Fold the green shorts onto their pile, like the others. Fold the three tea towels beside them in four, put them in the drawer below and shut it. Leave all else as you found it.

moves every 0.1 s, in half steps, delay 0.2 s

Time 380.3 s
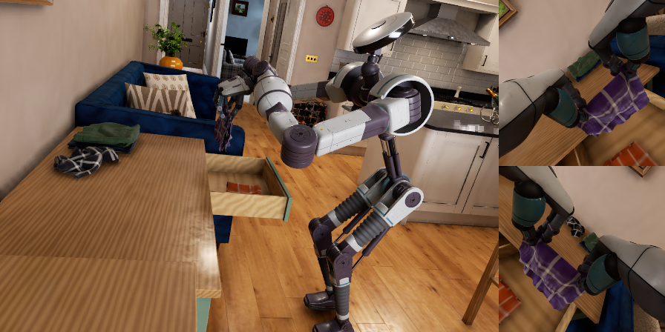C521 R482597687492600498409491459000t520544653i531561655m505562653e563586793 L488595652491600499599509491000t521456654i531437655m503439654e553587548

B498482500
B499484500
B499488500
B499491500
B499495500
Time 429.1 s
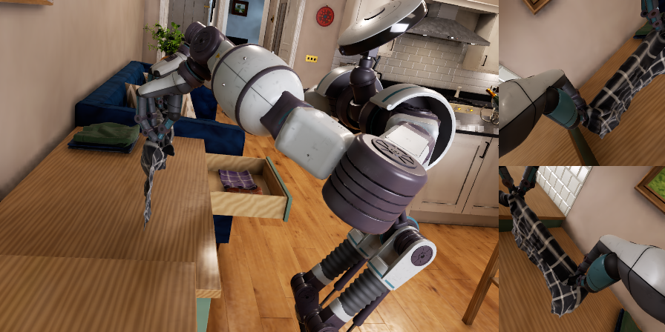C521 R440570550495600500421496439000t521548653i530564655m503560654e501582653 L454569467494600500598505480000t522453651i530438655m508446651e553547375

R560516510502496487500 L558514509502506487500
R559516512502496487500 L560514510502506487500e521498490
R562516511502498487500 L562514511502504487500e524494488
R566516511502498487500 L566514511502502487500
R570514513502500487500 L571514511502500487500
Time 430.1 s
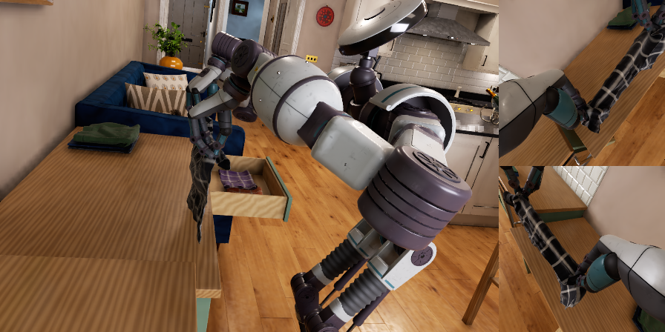C521 R475578555515599502424513436000t521548653i530564655m503561654e511584664 L489577473515599502596486475000t522452651i530438655m508446651e565547369

R547522508502500487500e516500517 L547522508502502487500e514500494
R535530506502500487500 L536530505502500487500
R524536505501500489500 L523534503503500490500
R517554502 L514552503
R513568502502500496500 L513566502500500496500
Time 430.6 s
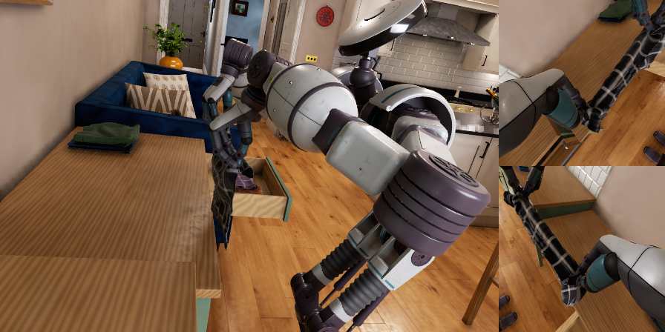C521 R488584558524597504425521437000t521548653i530564655m503561654e516585668 L502583475524597504594477475000t522452651i530437655m508446651e569548367

R508566502 L511564501
R504552502501500498500 L503552499
R487534498 L486536497
R466520496499500502500 L467520495499500502500
R444512492 L445512490e479502507
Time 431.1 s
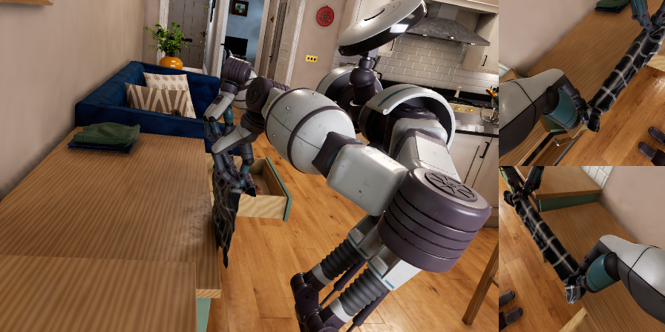C521 R490599558527596505426524437000t521548653i530564655m503561654e522591671 L504597475527596504594475475000t522452651i530437655m508446651e571554367

R429510489500500504500 L430510487500502504500e474502512
R423508488 L424508486e471504512
R424506486500500504500 L424508486500500504500e469508513
R428504488 L428506488e469506513
R434504489498502504500 L434506489500500504500
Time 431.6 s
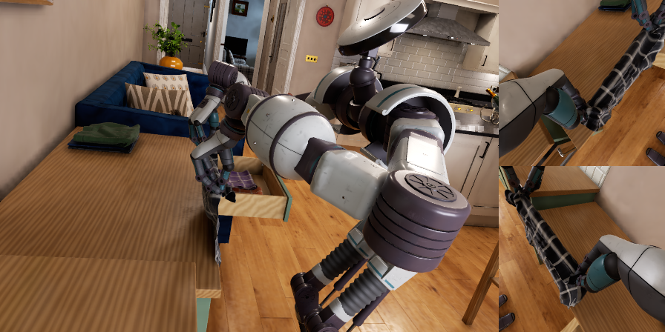C521 R474602555525597504426522436000t521548653i530564655m503561654e517593665 L488600473525597504594477474000t522452651i530437655m508446651e564556370

R436500490499502506500 L438502489
R438502489 L438502489498500504500
R437502491500500504500 L437502488498500504500
R437504491 L437504488500500504500
R437504491500500504500 L438506489500500504500e476502512
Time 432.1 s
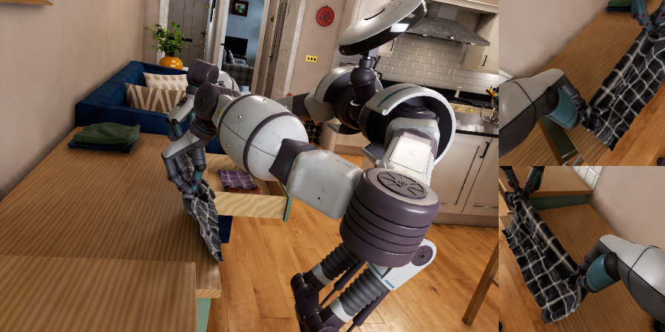C521 R457603552523597504425520437000t521548653i530564655m503561654e510595657 L471601470523597503594479475000t522452651i530437655m508446651e556557374

R438504489 L440506490500500504500e472496515
R440510490499500506500 L440508490499500506500
R442512491499500506500 L440512490499500506500
R442518491499502506500 L441518488499500506500
R440520490499502506500 L442522491499500506500
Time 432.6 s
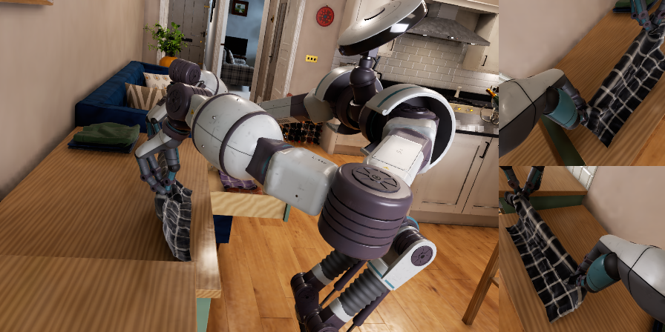C521 R440605550520598504425518436000t521548653i530564655m503561654e505595650 L454603467520598503595482475000t522452651i530437655m508446651e549558378

R442526491499500506500 L442526491499500506500
R444528492498500508500 L445528490499500506500
R445530493499500506500 L445530490499500506500
R446530491499500506500 L446530491499500506500e478508516
R446530491498500508500 L446532491499500506500
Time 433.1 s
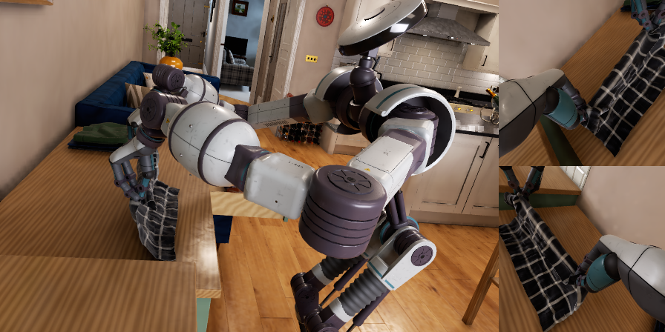C521 R425612547516599502424513436000t521548653i530564655m503561654e502597643 L439610464516599503596486475000t522452651i530437655m508446651e542563382

R448532492498500508500 L447532489498500508500
R447534494500502509500 L448534492498500508500
R450536493500502509500e493506483 L451538491498500508500
R453540492498500508500e495506484 L453540492498500508500
R452542494498500508500 L454540490498500508500
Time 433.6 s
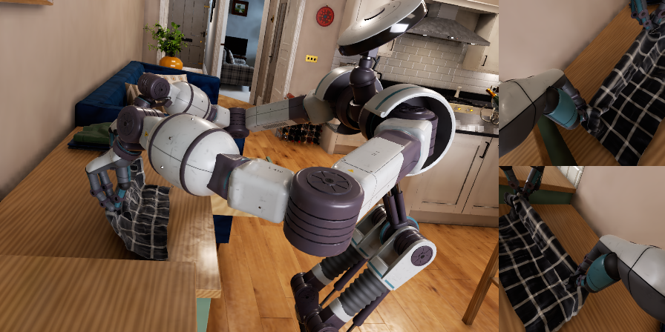C521 R410621544510600502423509436000t521548653i530564655m503561654e499600637 L424620462510599501596491475000t522452651i530438655m508446651e536566387

R452542494498500508500 L453542492500500509500
R454542493498502508500 L454546493
R456544494498502508500 L457544492499500506500
R458546495499500506500 L459544493498500508500e484516519
R464544495499500506500 L465542494498500508500
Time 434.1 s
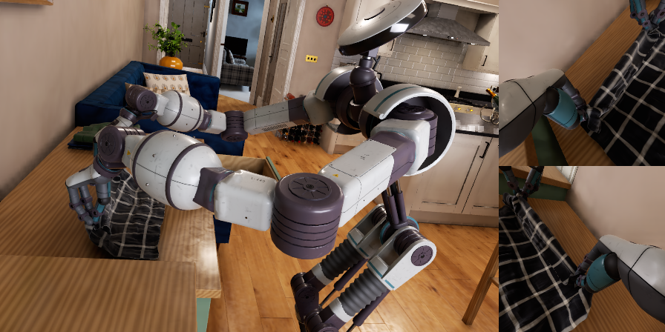C521 R397632542504600500423503436000t521548653i530564655m503561654e498602631 L411631460505600501597495475000t522452651i530438655m508446651e532572393

R470538496499500506500 L469536495499500506500
R478530495 L478528495500500504500
R484520496500500504500 L484520496500500504500
R491508500 L492510498
L498504499
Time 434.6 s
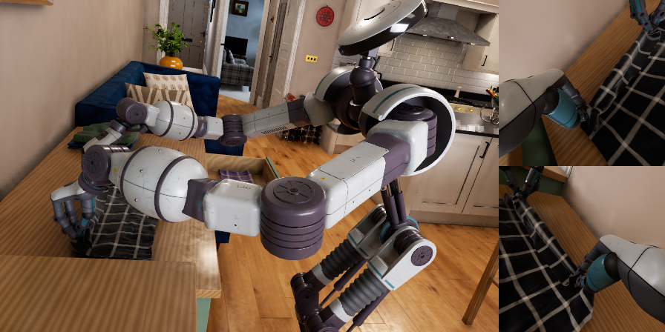C521 R390641541501600500423501436000t521548653i530564655m503561654e497605627 L404639459501600500597499475000t522452651i530438655m508446651e529576397

hold
hold
hold
Rt505537483i498474488 Lt503470488
Rt504524490i499486493m503497497 Lt502481493i499514494m498496500
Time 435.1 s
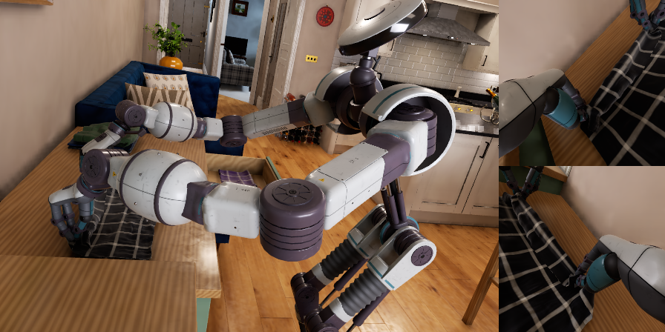C521 R390642541500600500423500436000t521548653i530564655m503560654e497605627 L403640459500600500597500475000t522452652i530438655m508446651e529576397

Rt502498498i500509500m502516501 L498500499t500504500i500491500m499480504
R500500500t501480500i500524500m501528501 Lt499522502i500475500m499471504
Rt500475501i499525500m501524501 Lt500527502i499475500m499471504
Rt500478501i499520499m501517500 Lt500520501i499479499m499484500
Rt500491500i499507499 Lt500507500i500492499m499490499
Rt500498500m500503500
